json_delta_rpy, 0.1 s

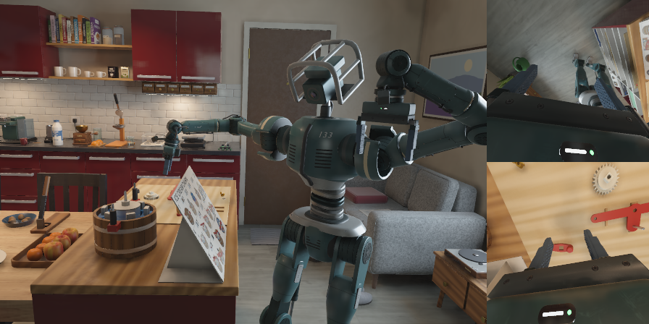R 240 -691 185, 12 -13 -98, -71 -70 0, 60. L 323 339 424, 0 0 -100, 0 -100 0, 110. Base. Camera 1183 675 564, -72 -67 -20, -69 73 3

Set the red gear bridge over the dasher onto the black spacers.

{"right": {"position": {"x": -18.6, "y": -14.5, "z": -3.0}}}
